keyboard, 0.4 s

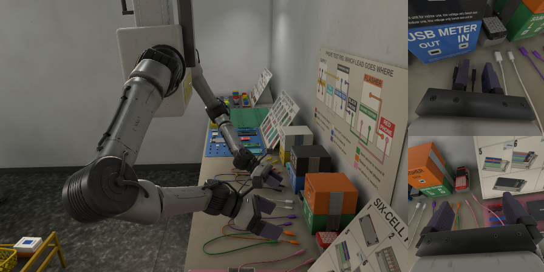R 152 502 626, 90 44 -5, -6 0 -100, 94. L 268 638 1033, 77 44 -47, -52 0 -85, 27. Base. Camera 681, -2 37 93, 100 6 0

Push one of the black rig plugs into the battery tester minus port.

L> a1 f18 s1 x8
